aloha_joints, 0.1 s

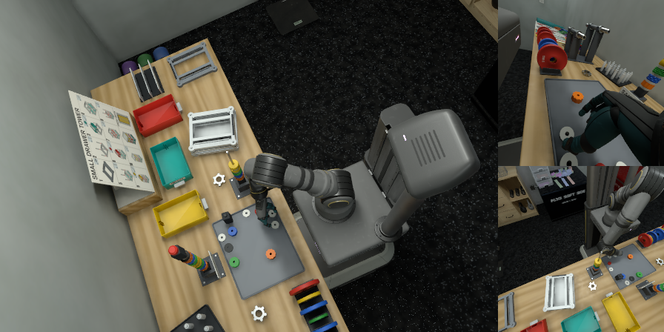R joints 18 39 -26 129 64 64 -135, 277 -69 813, -30 29 -91, 70 71 0, 30, tips 12 10 105, 12 68 105, 6 37 62. Torso joints 556. Base. Camera 290 330 2268, -1 -40 -92, -91 38 -16
[0.319, 0.686, -0.461, 2.259, 1.115, 1.117, -2.363, 0.37, 0.012, 0.010, 0.105, 0.012, 0.068, 0.105, 0.006, 0.037, 0.062, 0.556, 0.000, 0.000, 0.000]

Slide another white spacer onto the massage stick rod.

[0.334, 0.793, -0.424, 2.222, 1.188, 1.096, -2.440, 0.37, 0.012, 0.010, 0.105, 0.012, 0.068, 0.105, 0.006, 0.036, 0.062, 0.556, 0.000, 0.000, 0.000]
